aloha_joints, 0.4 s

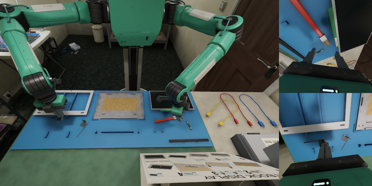R joints 98 61 -117 94 -88 69 32, 591 -430 93, 0 0 -100, 1 100 0, 1. L joints 96 21 -122 83 -90 84 115, 634 198 77, -5 41 -91, -81 52 28, 68. Torso joints 714. Base. Camera 989 -106 640, -68 12 -72, 13 99 5
[1.676, 0.373, -2.127, 1.451, -1.576, 1.462, 2.013, 0.62, 1.704, 1.065, -2.041, 1.633, -1.529, 1.209, 0.558, 0.01, 0.714, 0.000, 0.000, 0.000]

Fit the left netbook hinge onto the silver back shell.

[1.675, 0.437, -2.112, 1.455, -1.560, 1.379, 1.402, 0.62, 1.713, 0.891, -2.062, 1.715, -1.537, 1.179, 1.248, 0.00, 0.716, 0.000, 0.000, 0.000]
